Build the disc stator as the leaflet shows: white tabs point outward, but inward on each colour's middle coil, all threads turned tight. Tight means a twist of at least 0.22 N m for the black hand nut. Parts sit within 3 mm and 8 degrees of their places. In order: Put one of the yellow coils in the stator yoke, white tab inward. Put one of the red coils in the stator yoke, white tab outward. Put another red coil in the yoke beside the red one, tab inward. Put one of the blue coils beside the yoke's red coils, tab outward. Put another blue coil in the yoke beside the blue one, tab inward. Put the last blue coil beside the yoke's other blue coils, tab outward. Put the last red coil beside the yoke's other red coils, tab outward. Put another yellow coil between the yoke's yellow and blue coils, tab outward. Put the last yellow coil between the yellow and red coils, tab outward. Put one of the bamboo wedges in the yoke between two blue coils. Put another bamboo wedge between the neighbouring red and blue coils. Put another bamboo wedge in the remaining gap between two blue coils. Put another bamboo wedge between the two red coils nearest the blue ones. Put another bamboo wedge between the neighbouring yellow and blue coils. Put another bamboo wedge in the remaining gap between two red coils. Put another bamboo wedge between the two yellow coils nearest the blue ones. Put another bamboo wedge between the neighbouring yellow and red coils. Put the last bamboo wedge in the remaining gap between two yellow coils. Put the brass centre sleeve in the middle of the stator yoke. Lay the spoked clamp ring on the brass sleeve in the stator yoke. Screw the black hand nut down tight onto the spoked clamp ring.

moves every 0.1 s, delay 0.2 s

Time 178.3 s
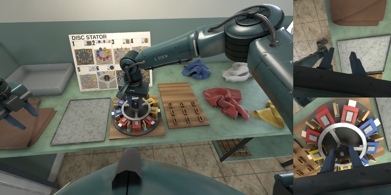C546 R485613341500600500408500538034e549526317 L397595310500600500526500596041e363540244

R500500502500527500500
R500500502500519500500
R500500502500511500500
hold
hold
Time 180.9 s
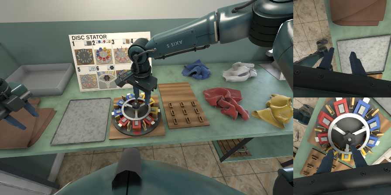C546 R494602340500600500418499557045e559517315 L397595310500600500526500596041e363540243

R542495495500460499500
R541495495499460499500
R542495494499460500500e538501484
R541496494500461500500e537501482
R541495494500461499500e537503480
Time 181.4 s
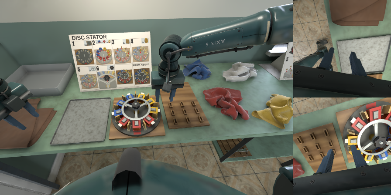C546 R519598337500600500402500479045e586517307 L397595310500600500526500596041e363540243

R542496494500460499500e534505479
R542496495499460500500
R542495495499460500500
R541495495500460499500
R541495494500460499500
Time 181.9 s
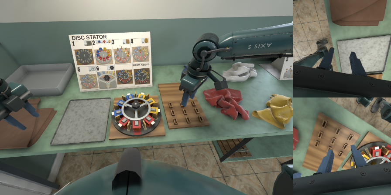C546 R542596334500600500442500418045e606520295 L397595310500600500526500596041e363540243

R541495494500460500500
R541495494500460500500e524508469
R542496494500462499500
R542497494499464499500
R535501495499472500500
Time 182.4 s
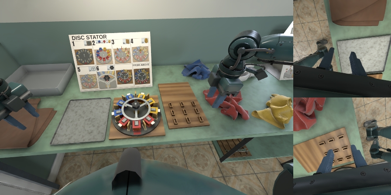C546 R564593331500600501513501401045e620526278 L397595310500600500526500596041e363540243

R525505497500485500500
R514506499500494499500
hold
R501501500
hold
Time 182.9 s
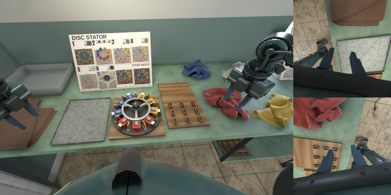C546 R578594329500600501546500411045e625531270 L397595310500600500526500596041e363540243

hold
R499500500
hold
hold
hold
hold
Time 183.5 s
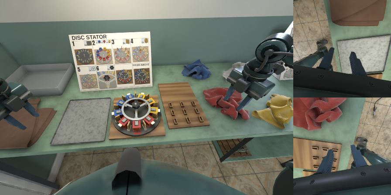C546 R578594329500600500546500411045e625531270 L397595310500600500526500596041e363540243

hold
hold
hold
hold
hold
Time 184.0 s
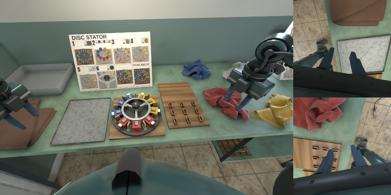C546 R578594329500600500546500411045e625531270 L397595310500600500526500596041e363540243

hold
hold
hold
hold
hold
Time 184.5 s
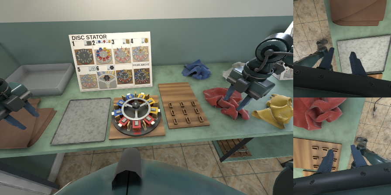C546 R578594329500600500546500411045e625531270 L397595310500600500526500596041e363540243

done
